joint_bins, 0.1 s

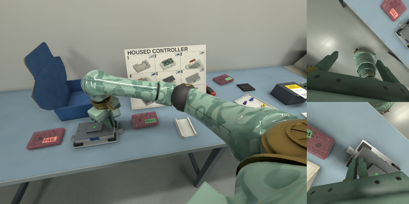R joints 75 24 -64 86 111 -128 -100, 545 -135 54, 0 -1 -100, -33 94 -1, 8. L joints 127 52 -101 110 147 -115 96, 456 242 242, 0 0 -100, 0 -100 0, 110. Torso joints 273. Base. Head -39 41. Camera 158 -53 495, 58 -47 -66, -63 -78 0

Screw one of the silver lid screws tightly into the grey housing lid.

131 131 122 131 128 136 172 0 128 128 128 128 128 128 128 255 128 128 128 128 128 128
